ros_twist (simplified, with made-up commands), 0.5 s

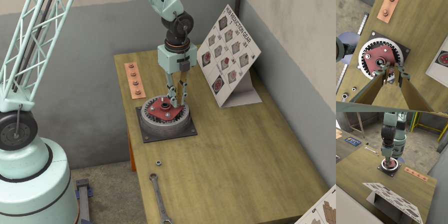R 209 -574 899, 0 0 -100, 31 -95 0, 17. Camera -1043 -289 1938, 74 -15 -65, -21 -98 -1

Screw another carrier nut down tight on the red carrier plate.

twist: {linear: {x: 0.001, y: -0.004, z: -0.002}, angular: {x: 0.00, y: 0.00, z: -0.86}}
gripper: {position: 0.012}
